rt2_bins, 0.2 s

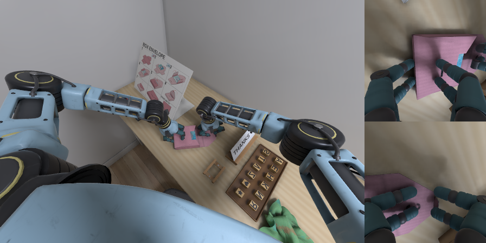R 489 -24 -1, 11 -25 -96, 39 -88 28, 23, tips 19 -19 109, 19 20 109, -19 16 107, -19 -19 109. L 393 143 27, 14 -31 -94, 38 -86 34, 35, tips 19 25 131, 19 -25 131, -19 -25 131, -19 26 131. Base. Camera 121 24 586, 54 18 -82, 31 -95 0

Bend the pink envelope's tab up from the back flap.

0 126 131 126 143 134 129 202 128 128 128 128 128 128 128 130 129 128 128 128 128 128 128 128 128 128 210 128 128 128 128 128 128 128 129 127 128 128 128 128 128 128
